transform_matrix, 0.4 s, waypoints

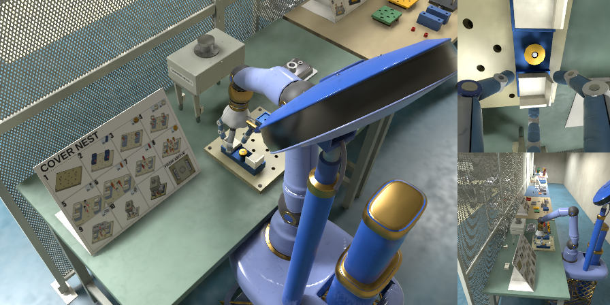R 387 -84 66, 3 13 -99, 48 87 13, 61, tips 0 -39 147, 34 20 147, -32 19 148. Base. Camera -272 618 1146, 45 -47 -76, -72 -70 0
matrix: -0.879 0.476 0.029 0.387 0.475 0.870 0.129 -0.084 0.036 0.127 -0.991 0.066; gripper: 0.061; thumb: 0.000 -0.039 0.147; index: 0.034 0.020 0.147; middle: -0.032 0.019 0.148
base: 0.000 0.000 0.000

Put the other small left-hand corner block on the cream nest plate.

matrix: -0.879 0.476 0.029 0.387 0.475 0.870 0.129 -0.084 0.036 0.127 -0.991 0.079; gripper: 0.060; thumb: 0.000 -0.038 0.146; index: 0.033 0.019 0.147; middle: -0.033 0.020 0.148
